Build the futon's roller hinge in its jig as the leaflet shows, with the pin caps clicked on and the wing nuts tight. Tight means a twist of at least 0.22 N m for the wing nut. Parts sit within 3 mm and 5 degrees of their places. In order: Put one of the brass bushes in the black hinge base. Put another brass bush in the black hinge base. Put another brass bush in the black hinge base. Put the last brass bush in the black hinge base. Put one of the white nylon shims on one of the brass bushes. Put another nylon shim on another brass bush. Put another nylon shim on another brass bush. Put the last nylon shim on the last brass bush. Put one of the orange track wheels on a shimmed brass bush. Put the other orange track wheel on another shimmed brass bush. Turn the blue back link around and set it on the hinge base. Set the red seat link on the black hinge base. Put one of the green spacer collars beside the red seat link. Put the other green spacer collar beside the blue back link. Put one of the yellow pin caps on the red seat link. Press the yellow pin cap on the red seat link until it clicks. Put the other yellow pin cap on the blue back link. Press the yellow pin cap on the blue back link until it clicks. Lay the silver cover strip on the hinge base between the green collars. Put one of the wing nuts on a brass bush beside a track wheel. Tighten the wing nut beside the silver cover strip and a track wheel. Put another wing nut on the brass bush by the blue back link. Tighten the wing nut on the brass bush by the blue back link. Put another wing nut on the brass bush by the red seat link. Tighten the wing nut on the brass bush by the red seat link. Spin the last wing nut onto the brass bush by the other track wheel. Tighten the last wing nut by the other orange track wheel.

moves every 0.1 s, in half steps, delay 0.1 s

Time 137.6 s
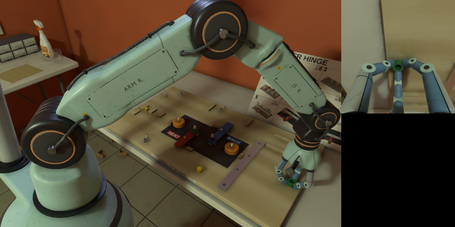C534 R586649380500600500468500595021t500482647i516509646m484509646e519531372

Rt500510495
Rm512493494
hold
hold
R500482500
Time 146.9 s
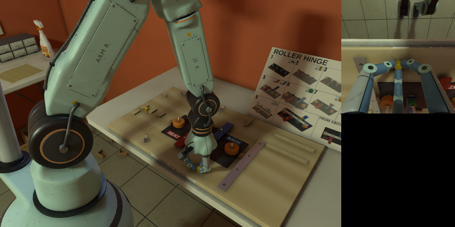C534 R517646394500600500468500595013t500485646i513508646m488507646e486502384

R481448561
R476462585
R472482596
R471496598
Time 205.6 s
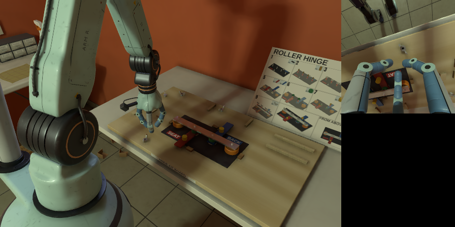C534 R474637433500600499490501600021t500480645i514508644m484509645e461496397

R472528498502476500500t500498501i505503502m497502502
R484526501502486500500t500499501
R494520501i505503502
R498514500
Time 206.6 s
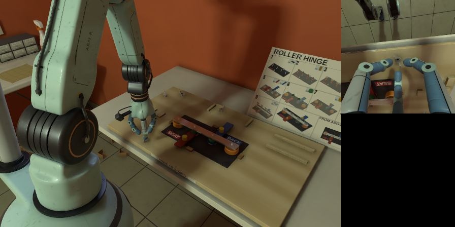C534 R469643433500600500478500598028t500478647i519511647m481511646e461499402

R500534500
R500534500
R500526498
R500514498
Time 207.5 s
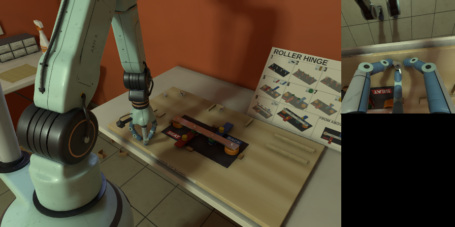C534 R469650432500600500478500598027t500479647i519511646m481510646e464504408

Rt500505500i496497500m504498500
Rt500505500i496497500m504498500
Rt500505500m504498500
Rt500500499i500500499m505498500
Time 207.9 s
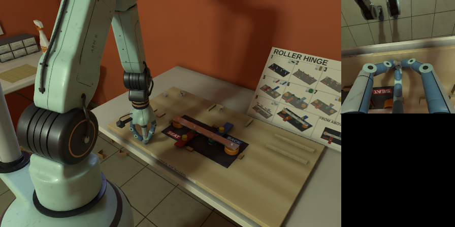C534 R469650432500600500478500598016t500485647i514508647m486508647e464504408

Rt500499500m505497500
Rt500503499i497498499m503499499
Rt500507498i492495497m505497497
Rt500508497i491495496m506496495
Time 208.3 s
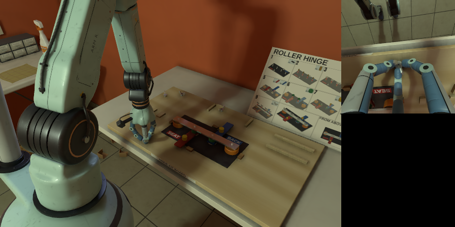C534 R470650433500600500478500598014t500485647i515509647m489507647e463504408

Rm507496496
Ri492495496
hold
hold
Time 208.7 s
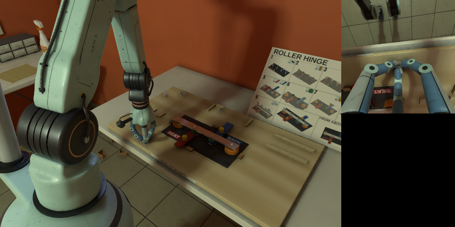C534 R469650432500600500478500598012t500487647i513509646m489507646e464504408

R500484500
R504462499
R519438496
R540426492
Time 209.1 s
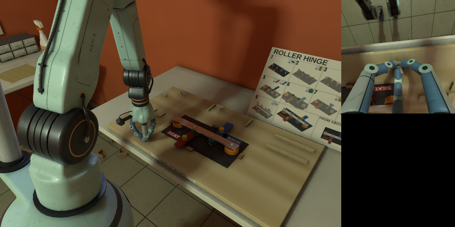C534 R470644432500600500478500598012t500487647i513509646m489507646e462499401

R566432485
R584450481
R598468480498500500500
R603482476
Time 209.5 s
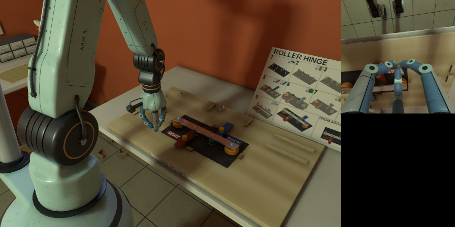C534 R485631429500600501478499598012t500487647i513509646m489507646e464494390

R607494475
R605500475i492494496m506497497
R605500477
R607500477
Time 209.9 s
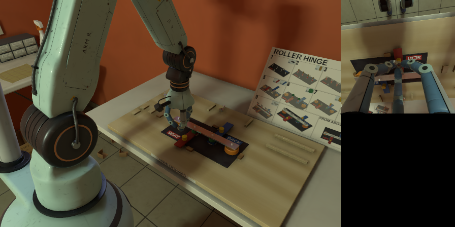C534 R505630425499600500478500598012t500487647i513509646m489507646e471496389

R607502477
R605504475
R599506478
R592508478
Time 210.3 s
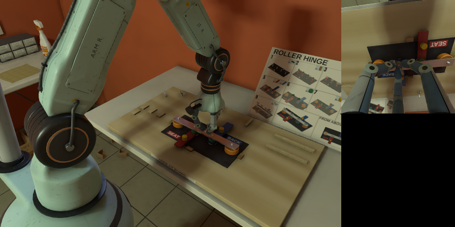C534 R528630420499600500478500598012t500487647i514509646m489507646e482501389

R579510482
R562514486
R536518493
R513520497
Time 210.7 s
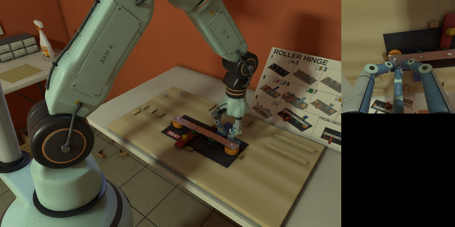C534 R546632416499600500478500598012t500487647i514509646m489507646e492507388

R502512498
R500504500
hold
Rm505497498
hold
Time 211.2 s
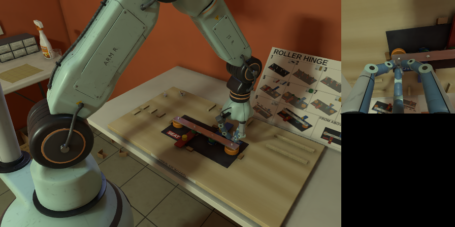C534 R548635415500600500478500598012t500487647i514509646m489507646e494509389

hold
hold
R500506500499500506500
R500512500498500512500
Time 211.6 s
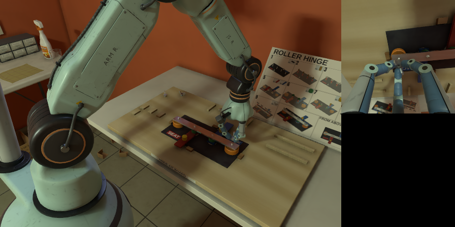C534 R547635415500600500478500598012t500487647i513508646m488507647e494509389

R500518500
R500518500
R500514500
R500512500
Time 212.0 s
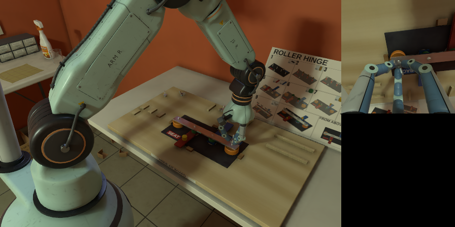C534 R547638415495600499478500598012t500487647i513508646m488507647e497512390

R500510500
R500506500500506500500
R500502500500538500500
R498502500500574500500
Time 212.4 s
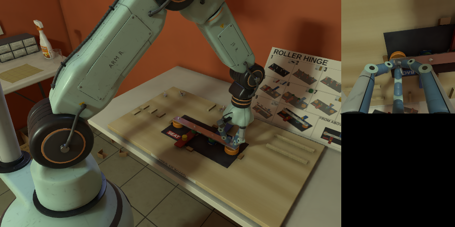C534 R547640415495600499483500599012t500487647i514508646m489507647e498513390

R498500498500590500500
R498500498500584500500
R498502500500552500500i492496496
R498502500500522500500t499505498i493496497m503498498
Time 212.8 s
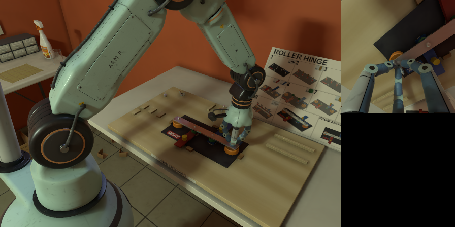C534 R547640415495600502542500591012t500487647i514508647m489507647e498513389

hold
Ri492495496m504497497
R500500502t500504498i494496497m504498498
R497500504497500495500t500501499i498499499m501499499
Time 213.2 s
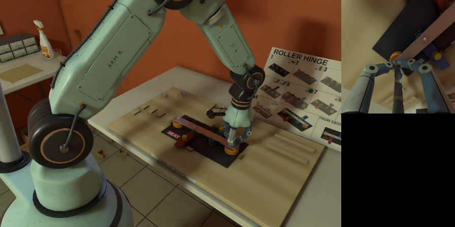C534 R547640415495600502546500589013t500487647i514509647m489507646e497513389

R497498505496500491500t500499500i501501500m499501500
R497494505t500497500i503502500m497502500
R499492506499498496500t500495500i505503500m496503500
R500492508t500485499i512506500m487509500
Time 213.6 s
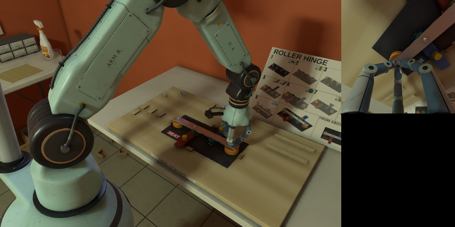C534 R547639415499600500546500589016t500484647i514509647m487507647e496512390

R502492509500500500500t500484499i509505500m486509500
R504492509t500486498i507503500m486509499
R505496507t500495500m495503500
R503498505t500502500m501499500
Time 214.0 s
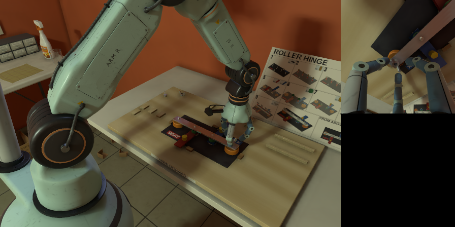C534 R547638417500600500546500589044t500468646i524514647m474516646e495511390

Rt500504501
hold
hold
Rt500502500
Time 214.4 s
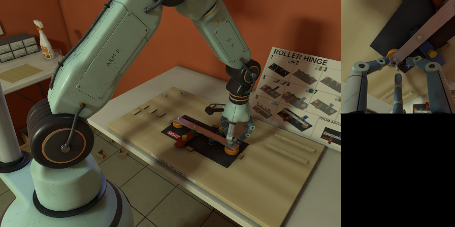C534 R548638418500600500546500589043t500470647i525515647m475515646e495511391

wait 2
R489500512500498500500
R480502527500496500500
R486502536500496500500
R500500539500496500500
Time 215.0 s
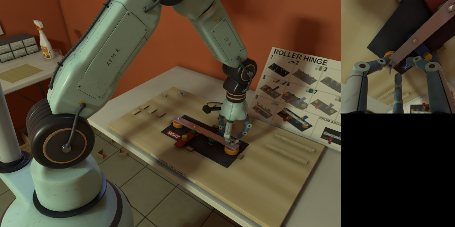C534 R545638421500600500544500590043t500470647i525515647m475515646e494511392

R516500532500496500500
R528500524500496500500t500503499
R534502511500496500500t500504499
R536500495500494500500
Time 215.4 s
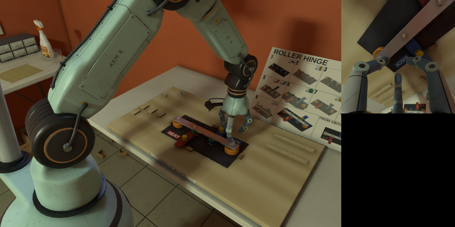C534 R549638427500600500541500591043t500469647i525515647m475515646e496514395

R529500479t500504499
R521500470500496500500
R505502464500494500500
R489502465500494500500t500498500
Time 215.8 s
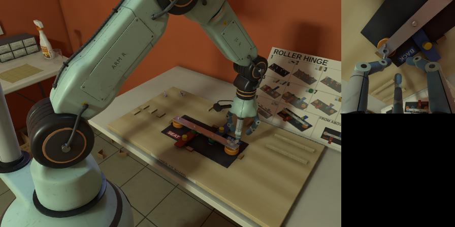C534 R555638423500600500538500592039t500475645i525515647m475515646e499516393

R475502470500496498500t500496501
R467502483500496500500t500494502
R462500498500494500500t500492502
R463502513500494500500t500493502
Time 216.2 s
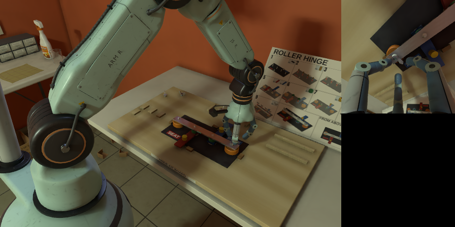C534 R548638418500600500534500594041t500473646i525515647m475515646e496512391

R470502526500496500500t500495501
R482500535500496502500t500498501
R501500537500496502500
R515500534500496500500t500503500
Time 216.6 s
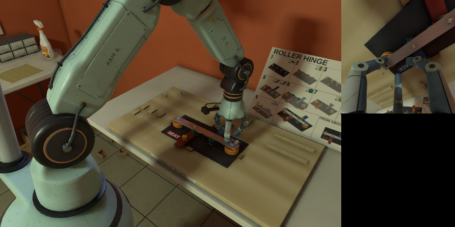C534 R545638424500600500531500595046t500465648i525514647m475515646e494512394

R525500526500496500500t500505499
R534502513500496500500
R536500495502496498500t500507498
R533500480502494498500
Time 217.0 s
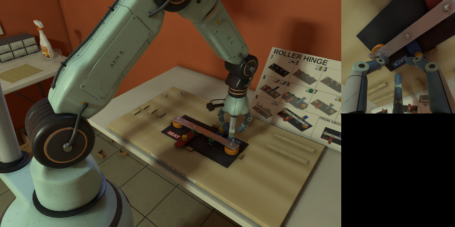C534 R551638427500600500528500596043t500470647i525515647m475515646e497515395

R521500470500494500500t500504499
R510502463500496500500t500501500
R493502464500496500500t500498500
R478502469500494500500t500496501
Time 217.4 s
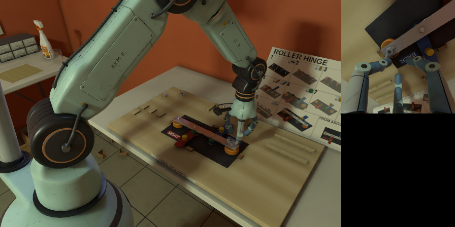C534 R553638421500600500525500597039t500476645i525515647m475515646e498515393

R465500481500494500500t500494501
R460500496500496500500t500493502
R463502513498496500500t500494502
R470500526498496500500t500496501
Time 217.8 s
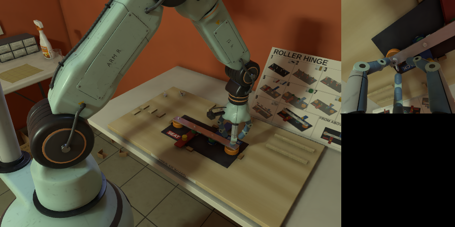C534 R546638418500600500521500598042t500471646i525514647m475515646e495512391

R482500535500496500500t500499501
R498500538502496500500
R513502533500496502500t500503500
R525502526500496500500t500505499
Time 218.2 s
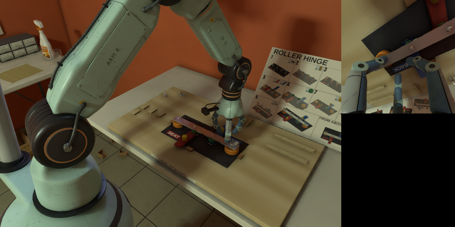C534 R544639426500600500518500598046t500465648i525515647m475515646e494513395

R534500511500494500500t500506498
R537500498500494500500t500506498
R532500482500496500500t500505498
R523500470502496498500
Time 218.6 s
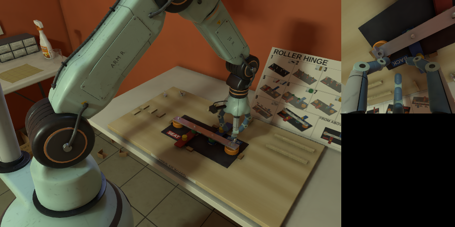C534 R551639426500600499514501599041t500473646i525514647m475515646e497516395

R507500465502494498500
R494502462500494500500t500498501
R478502469t500496502
R468502479500496500500t500494502
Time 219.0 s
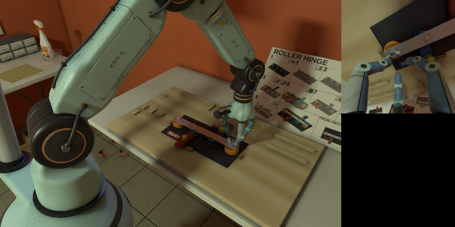C534 R551639420500600500511500599038t500477644i525514647m475515646e498514392

R462502494500494500500t500493503
R460502508500494500500t500494502
R468500524498496502500t500496501
R481500535500496502500t500499500
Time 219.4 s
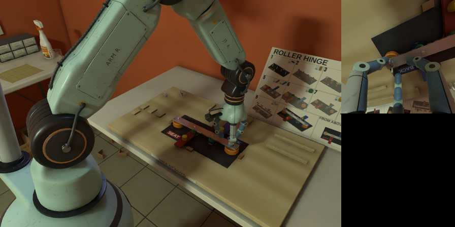C534 R544639419500600500507500600044t500468648i525514647m475515646e494511391

R496502538500496500500t500501500
R511500535500496500500t500504499
R525500526500496500500t500505499
R536500516500496500500t500507498
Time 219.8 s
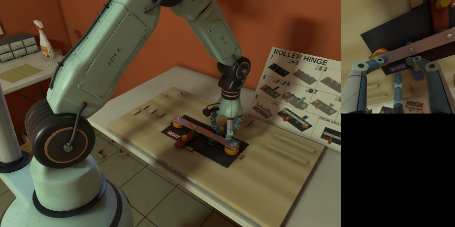C534 R545639427500600499504501600045t500466648i525514647m475515646e494513396

R537500498500494500500
R534500483t500505499
R523502470502496500500
R507502465502494500500t500499500
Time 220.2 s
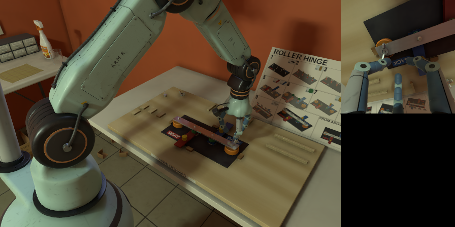C534 R551639426500600500501500600040t500475646i525515647m475515646e497516395

R491502465500494498500t500497501
R479502473t500495501
R483502484500498500500t500494502
Rt500493502
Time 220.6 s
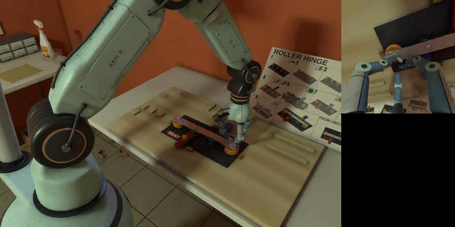C534 R549639420501600500498500600039t500476645i525514647m475515646e497513392

Rt500494502
Rt500495501
R496500497t500503500i496498500m504498500
R497502493500494500500t500505500
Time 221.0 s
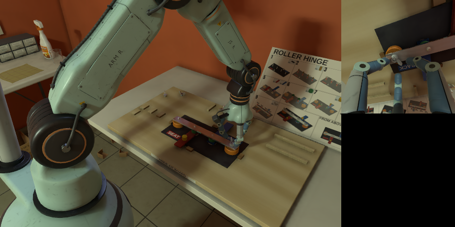C534 R549639419500600500497500600043t500470647i525514647m475515646e496513392

R500502492500490500500t500506500i496497500m504498500
R500500490500488500500t500505500i496497500m504498500
R500500492500490500500t500504500i496498500m504498500
Rt500501500i499500500m500499500
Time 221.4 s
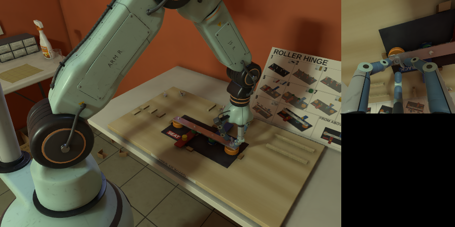C534 R549640417500600500490500599031t500477647i520511647m479512646e496512391

Rt500506498i493496497m506496498
R500500500t500511496i487493494m512493495
Rt500502499i498499499m502499499
Rt500497502i503502502m498501502
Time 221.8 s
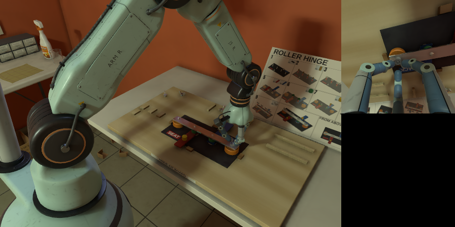C534 R549640417500600500489500599015t500485644i514508645m487507644e496512391

Rt500493503
Rt500495502i503502502m497502502
Rt500498500
Ri501500500
Rt500501500i500499500
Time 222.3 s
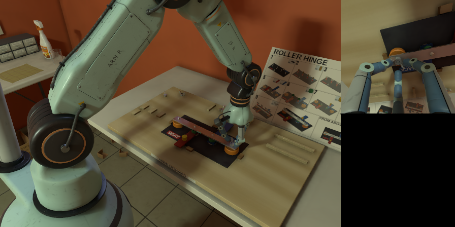C534 R549640417500600500489500599026t500479647i518511647m482510647e496512391

R500500500500502500500t500501500
R500500498500514500500i499500500
R502500498500530500500
R503500496500548500500
R501500494500560500500
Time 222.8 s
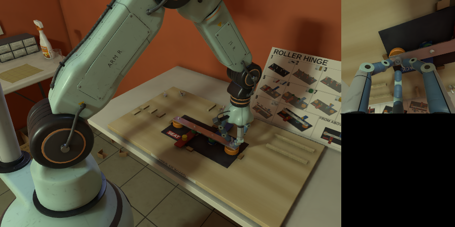C534 R549640417500600500500500600025t500479647i518510647m482510647e497512391

R501500494500564500500
R501500494500564500500
R499500496500564500500
R499500496500564500500i499500499
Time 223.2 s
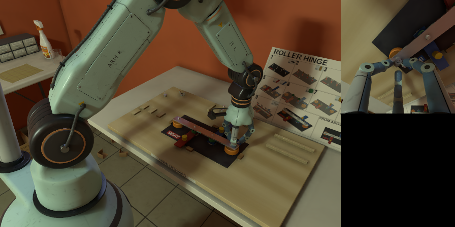C534 R549640416500600500545500589025t500480647i518510647m482510647e497512390

R497500495500566500500
R497500495500564500500
R497500495500554500500
R496500497500544500500
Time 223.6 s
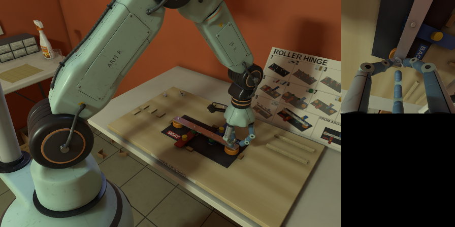C534 R549640414500600500581500558025t500480647i519510647m482510647e497512390

R496500499500540500500t500499500i497500499
R496500499500540500500i497499499
R498500500500540500500
R498500500500540500500i496499499
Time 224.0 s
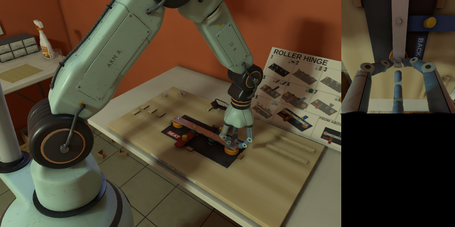C534 R549640413500600500596500526026t500480646i520510647m482510647e497512389

R496500501500540500500
R496500501500538500500i495500499
R498500502500530500500t500498500i494500499
R497500504500520500500i493500499
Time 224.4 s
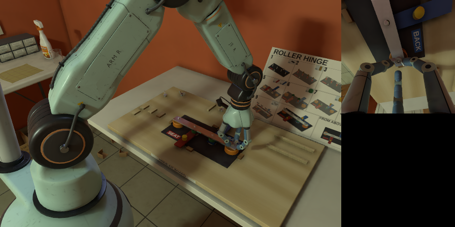C534 R548640413500600500600500502026t500480646i521510647m482510647e496512389

R499500504500514498500i492500498
R499500504500514498500t500497501
R499500504500514500500i491500497
R499500504500514500500
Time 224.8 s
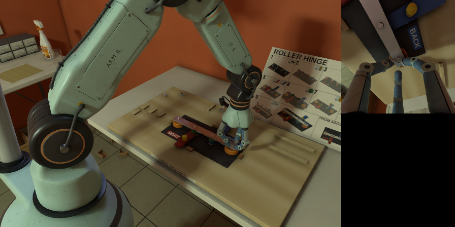C534 R548640413500600500599500489026t500480646i521510647m482510647e496511389

R499500504500514500500i490500497
R499498504500514500500t500497502
R499500504500514500500i489500497
R499500504500514500500
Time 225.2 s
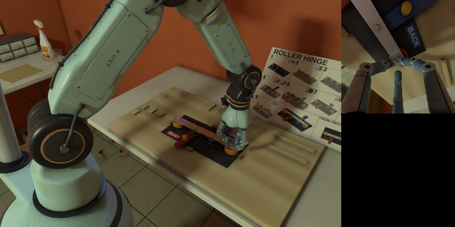C534 R547640413500600500598500478026t500480646i521510647m482510647e496511389

R499500504500514500500i488501497
R499500504500516500500
R499500504500516500500i487500496
R500500500500498500500t500496501i486500496
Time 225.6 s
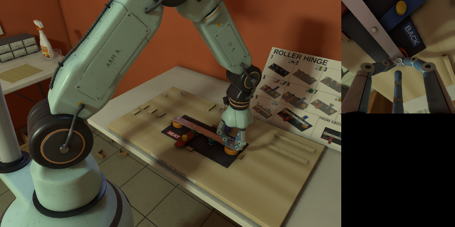C534 R547640413500600500595500470026t500480647i521510648m482510647e496511389

Ri485500495
hold
Ri485500495
hold
R500500502500496500500t500495501i486501495m499501500
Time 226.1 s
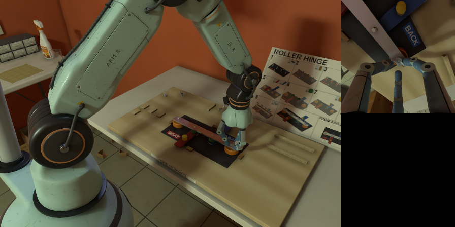C534 R547640413500600500596500472026t500480647i520510647m482510647e496511389

R502500502500476500500i486501494
R504500501500458500500t500494501i486501494
R502498500500468500500m499500500
R502494498i490500495
